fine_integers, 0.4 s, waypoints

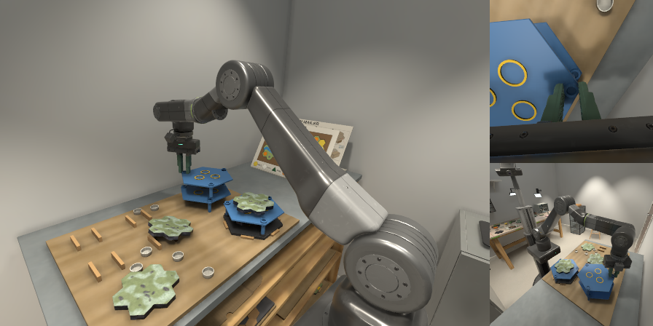R 764 7 135, 0 0 -100, 80 60 1, 19. Base. Camera -3 402 458, 70 -64 -32, -66 -75 5
76385,673,13519,14043,28083,94,1894,0,0,0

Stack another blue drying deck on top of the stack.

61987,-2228,17651,14052,28105,27,22,-3,14,0
